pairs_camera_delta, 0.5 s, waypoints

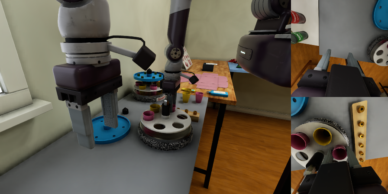R 108 40 642, 1 92 38, 42 -35 83, 44. L -84 60 275, 1 93 38, 43 -34 83, 55. Base. Camera 370, -1 -93 -38

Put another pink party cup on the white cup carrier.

R: position x=+0 y=+0 z=+0 rotation rx=+0.0 ry=+0.0 rz=-0.1 grip=+11 | L: position x=+0 y=+0 z=+0 rotation rx=+0.0 ry=-0.1 rz=+0.1 | base forward=+0 left=+0 turn_left=+0.0
